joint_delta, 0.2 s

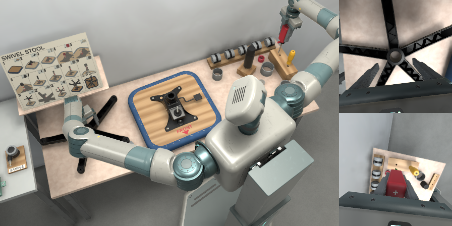R joints 76 83 -85 79 -89 79 -82, 484 -716 235, 1 2 -100, -97 22 0, 42. L joints 83 38 -119 59 103 -59 19, 712 417 91, 0 0 -100, 1 -100 0, 122. Torso joints 758. Base. Camera -286 512 1784, 42 -26 -87, -58 -82 -4

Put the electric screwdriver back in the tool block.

R479498492479502471485490 L500500500500500500499500 B500500500
